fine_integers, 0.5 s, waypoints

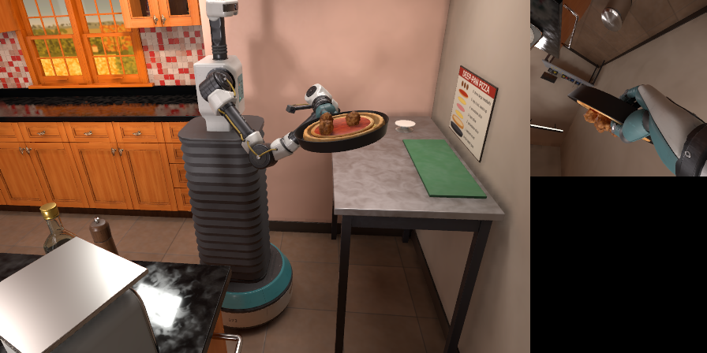R 463 -550 376, 15 -90 41, 26 -37 -89, 29, tips 16 35 121, 22 79 125, 4 80 125, -12 80 122, -27 75 109. Base. Camera 460 -1582 740, -17 87 -46, 99 16 -5
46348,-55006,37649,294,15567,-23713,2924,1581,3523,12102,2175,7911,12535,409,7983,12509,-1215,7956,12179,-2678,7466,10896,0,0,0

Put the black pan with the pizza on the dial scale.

46231,-55037,38009,433,15219,-23740,1448,1660,4384,11911,2080,5778,12125,429,6465,12095,-1181,7488,12056,-2725,7211,10888,1514,-1559,-563
